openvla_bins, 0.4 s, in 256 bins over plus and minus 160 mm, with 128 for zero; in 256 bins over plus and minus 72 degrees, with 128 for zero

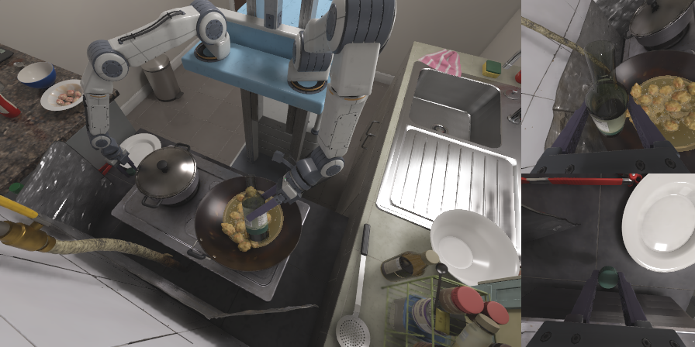R -589 -9 1084, 1 51 86, 45 -77 45, 33. L -20 102 674, -76 55 34, 13 -38 91, 64. Camera 1674, -1 -51 -86

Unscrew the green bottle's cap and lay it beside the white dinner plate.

129 144 155 128 128 128 74 129 138 128 114 130 127 172
